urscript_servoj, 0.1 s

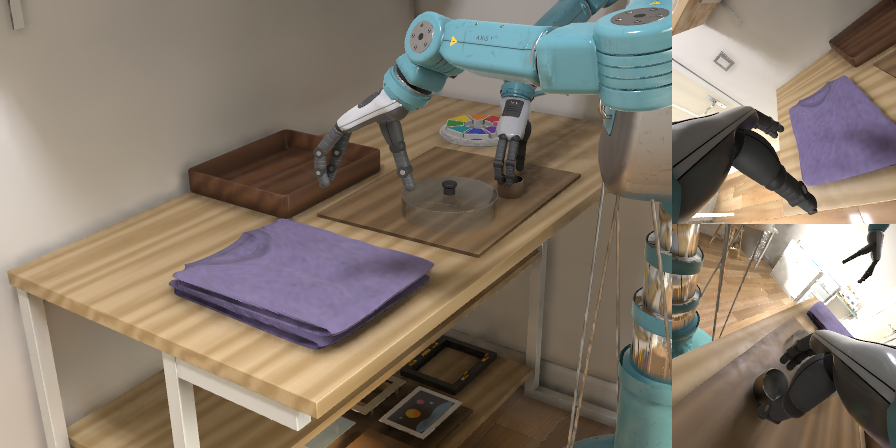R joints 55 57 -92 115 73 -34 -29, 316 -152 55, -1 0 -100, 14 99 0, 66, tips 15 5 125, 21 87 126, 4 85 126. L joints 20 85 -25 123 57 -56 43, 430 390 233, 0 0 -100, -100 0 0, 96, tips 15 12 123, 21 -106 124, 4 -106 125. Torso joints 386. Base. Camera 55 1531 698, 32 -86 -40, -94 -33 -4
servoj([0.9567, 0.9998, -1.6050, 2.0065, 1.2770, -0.5995, -0.5145]) # right
rq_move(79) # right
set_thumb([0.015, 0.005, 0.125]) # right
set_index([0.021, 0.087, 0.126]) # right
set_middle([0.004, 0.085, 0.126]) # right
servoj([0.3522, 1.4821, -0.4342, 2.1413, 0.9891, -0.9799, 0.7562]) # left
rq_move(0) # left
set_thumb([0.015, 0.012, 0.123]) # left
set_index([0.021, -0.106, 0.124]) # left
set_middle([0.004, -0.106, 0.125]) # left
set_torso([0.386])
set_base([0.000, 0.000, 0.0000])

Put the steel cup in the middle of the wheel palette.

servoj([0.9394, 0.9848, -1.6109, 1.9772, 1.2719, -0.5795, -0.5299]) # right
rq_move(97) # right
set_thumb([0.015, 0.007, 0.125]) # right
set_index([0.021, 0.083, 0.126]) # right
set_middle([0.004, 0.080, 0.126]) # right
set_base([0.000, 0.000, 0.0003])
